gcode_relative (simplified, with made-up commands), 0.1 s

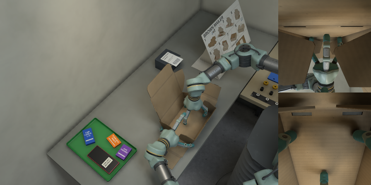R 516 -43 16, 0 0 -100, -86 51 0, 110, tips 0 -62 146, 55 31 145, -56 31 146. L 512 85 57, 0 -93 -38, 87 18 -46, 142, tips 0 101 133, 89 -52 134, -74 -43 142. Base. Camera 189 717 1208, 42 -47 -77, -80 -59 -8

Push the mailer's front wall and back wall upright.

T1 G91 G1 X0.0 Y0.0 Z0.0 A0.0 B0.0 C0.0 S110.0
T2 G91 G1 X0.0 Y0.3 Z0.0 A0.0 B0.0 C0.0 S141.9
T2 M100 (thumb) 0.0 -3.8 2.2
T2 M100 (index) -3.7 2.5 1.2
T2 M100 (middle) 4.2 2.3 1.9
